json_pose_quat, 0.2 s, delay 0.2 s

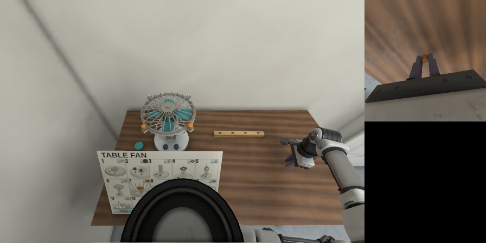R 514 -503 46, 0 0 -100, 96 -27 0, 17. Base. Head 0 52. Camera 245 0 702, 62 0 -78, 0 -100 0
{"arm": {"position": [0.514, -0.503, 0.046], "rotation": [0.000, 0.796, 0.605, -0.002], "gripper": 0.017}, "base": [0.000, 0.000, 0.000], "head": [-0.001, 0.900]}

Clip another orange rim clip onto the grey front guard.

{"arm": {"position": [0.544, -0.418, 0.097], "rotation": [-0.001, 0.810, 0.587, 0.000], "gripper": 0.000}, "head": [-0.003, 0.898]}
